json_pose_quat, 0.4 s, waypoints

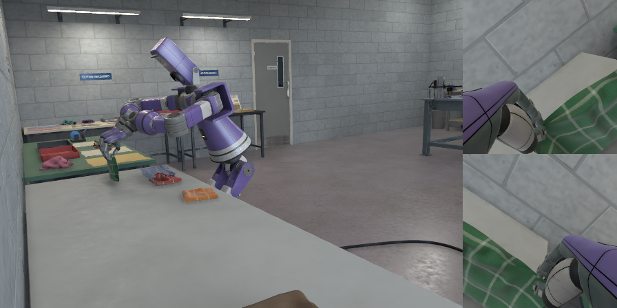R 539 -148 935, 17 -1 -99, 98 -9 17, 0, tips 17 48 119, 20 63 126, 3 60 126, -13 54 122. L 560 57 935, 17 -1 -99, -98 8 -17, 0, tips 17 -50 119, 18 -63 126, 4 -58 124, -13 -54 122. Base. Camera 905 1916 1257, -47 -86 -18, -87 48 -5
{"right": {"position": [0.539, -0.148, 0.935], "rotation": [0.063, 0.735, 0.672, 0.059], "gripper": 0.000, "thumb": [0.017, 0.048, 0.119], "index": [0.020, 0.063, 0.126], "middle": [0.003, 0.060, 0.126], "ring": [-0.013, 0.054, 0.122]}, "left": {"position": [0.560, 0.057, 0.935], "rotation": [0.058, -0.675, 0.733, -0.062], "gripper": 0.000, "thumb": [0.017, -0.050, 0.119], "index": [0.018, -0.063, 0.126], "middle": [0.004, -0.058, 0.124], "ring": [-0.013, -0.054, 0.122]}, "base": [0.000, 0.000, 0.000]}

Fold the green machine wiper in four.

{"right": {"position": [0.575, -0.145, 0.955], "rotation": [0.081, 0.720, 0.685, 0.081], "thumb": [0.020, 0.069, 0.109], "index": [0.020, 0.041, 0.117], "middle": [0.004, 0.048, 0.121]}, "left": {"position": [0.591, 0.051, 0.955], "rotation": [0.082, -0.685, 0.719, -0.082], "thumb": [0.020, -0.069, 0.108], "index": [0.020, -0.041, 0.117], "middle": [0.005, -0.050, 0.120]}, "base": [0.001, 0.000, 0.000]}
